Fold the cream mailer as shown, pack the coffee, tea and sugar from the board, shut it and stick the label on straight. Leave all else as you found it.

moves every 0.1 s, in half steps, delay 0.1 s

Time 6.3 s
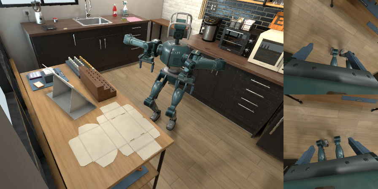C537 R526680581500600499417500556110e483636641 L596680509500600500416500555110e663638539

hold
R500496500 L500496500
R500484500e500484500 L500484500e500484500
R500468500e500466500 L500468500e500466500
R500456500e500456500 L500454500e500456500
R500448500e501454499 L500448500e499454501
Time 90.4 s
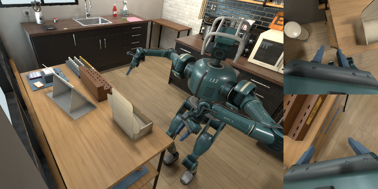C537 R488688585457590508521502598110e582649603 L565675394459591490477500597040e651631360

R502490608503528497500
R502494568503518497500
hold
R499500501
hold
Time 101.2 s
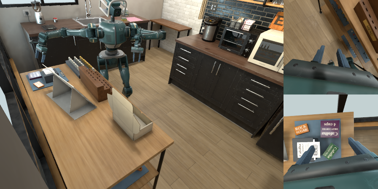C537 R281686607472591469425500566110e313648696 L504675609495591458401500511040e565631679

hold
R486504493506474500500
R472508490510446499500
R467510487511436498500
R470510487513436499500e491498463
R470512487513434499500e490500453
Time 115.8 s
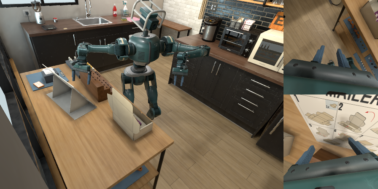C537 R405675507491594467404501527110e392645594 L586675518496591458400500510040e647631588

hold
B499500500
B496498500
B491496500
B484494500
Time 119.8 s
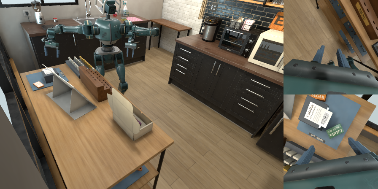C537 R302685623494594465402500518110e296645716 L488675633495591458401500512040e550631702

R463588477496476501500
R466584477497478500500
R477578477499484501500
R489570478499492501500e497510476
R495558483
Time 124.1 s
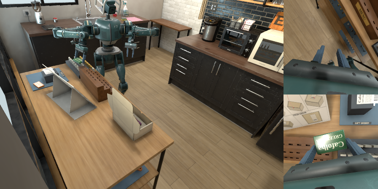C537 R381672589476593472423500564094e327630636 L488675633495591458401500512040e549631702

R597504462500520500500e605492453
R599504463500518500500e610490461
R591504464499518499500e605496471
R557502477e565498485
R517500493
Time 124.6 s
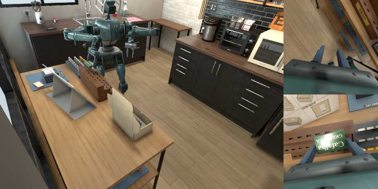C537 R408673579471593477437499578094e356629624 L488675633495591458401500512040e549631702

R499498499499500499500
hold
hold
hold
hold
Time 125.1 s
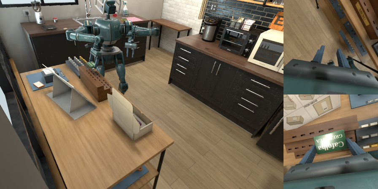C537 R410673578471593477438500579094e359629624 L488675633495591458401500512040e549631702

B502501500
B506502500
B513505500
B520507501
R501502499 B527510501
B532512501
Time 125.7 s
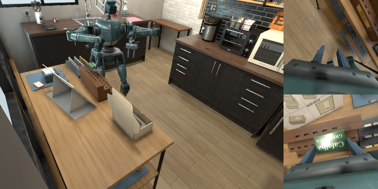C537 R414673574471593477438500579094e362629619 L491675629495591458401500511040e553631698

B539515501
B544516501
B549518501
B553520501
B556521501
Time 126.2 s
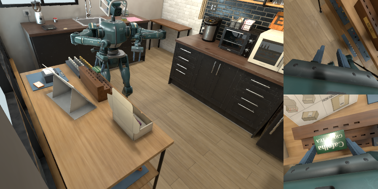C537 R429673555471593477438500578094e377629601 L506675611495591458401500511040e568631680

B560522501
B562523502
B564524502
B566525502
B567525501
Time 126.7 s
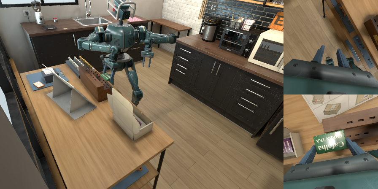C537 R452673528471593477437500578094e400629573 L529675584496591458401500511040e590631653

B568525501
B567524502
B565524502
B562523502
B559522501
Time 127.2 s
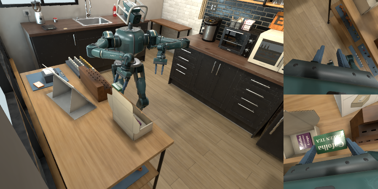C537 R478673497471593477437500578094e426629542 L555675554496591458400500510040e615631624

B556521501
B553520501
B547518501
B542516501
R497498503499500501500 B537514501
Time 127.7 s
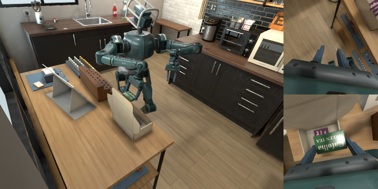C537 R499673472471593477437500577094e447629517 L576675529496591458400500510040e636631600

B531511501
B525509501
B519507501
B512504500
B505502500
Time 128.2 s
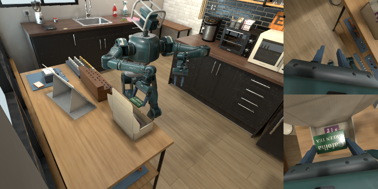C537 R511673459471593476436500577094e458629504 L587675516496591458400500509040e647631587

hold
hold
hold
hold
R489542499
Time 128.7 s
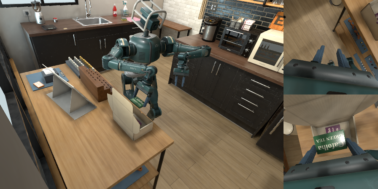C537 R512673459471593476436500577094e459629503 L588675516496591458400500509040e648631586

R477584499500502500500
R472602498
R475600498
R480594499e489534502
R485590498500502500500
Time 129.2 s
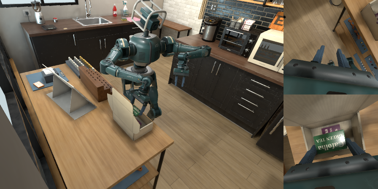C537 R506693458471593476437500578094e455639503 L588675515496591458400500509040e648631586

R486582496
R492568497
R496548498
R500528500
R501512501
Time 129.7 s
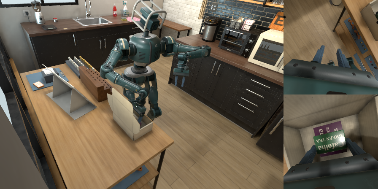C537 R503714457470593477438500578094e454647504 L588675515496591458400500509040e648631586

R500504500500500500516
hold
hold
hold
R501496501
